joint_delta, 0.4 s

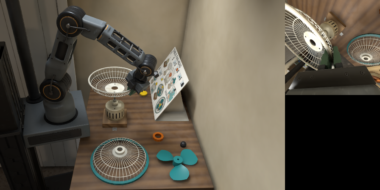R joints 22 13 112 17 77 -58, 391 -72 252, -23 40 -89, 44 -77 -46, 9. Torso joints 543. Base. Camera 96 -1012 901, 29 77 -56, 95 -32 5

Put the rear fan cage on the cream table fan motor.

R503510504503490494491
